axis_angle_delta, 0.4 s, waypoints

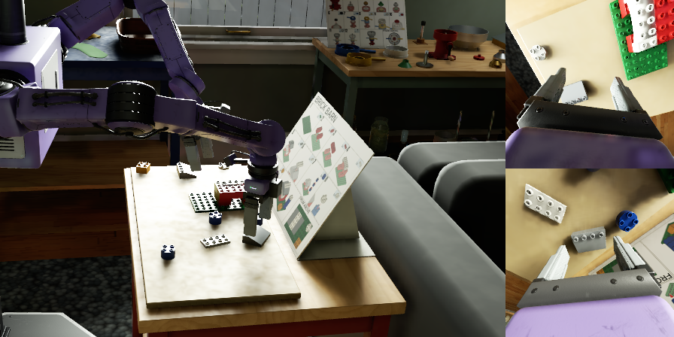R 621 -186 60, -1 0 -100, 45 89 0, 83. L 495 120 79, 22 -7 -97, -36 -93 -2, 84. Base. Camera 444 -1608 837, 10 91 -41, 99 -8 7

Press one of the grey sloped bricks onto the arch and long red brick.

right position: 0.3 0.1 -0.3; rotation: -0.17 -0.64 0.75 1.1
left position: -4.3 4.7 -1.7; rotation: -0.05 -0.20 0.98 30.1
base: 0.0 0.0 0.0
